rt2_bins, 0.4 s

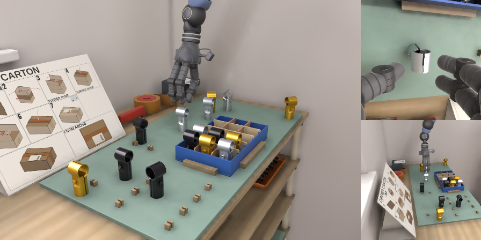R 147 -932 129, 23 3 -97, 96 13 24, 42, tips 0 -33 177, 15 31 178, -15 32 178. Base. Camera 949 -264 470, -70 -60 -38, -65 76 -1

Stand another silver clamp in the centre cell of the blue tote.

0 133 129 105 129 127 128 190 128 128 128 128 129 128 128 127 128 128 128 128
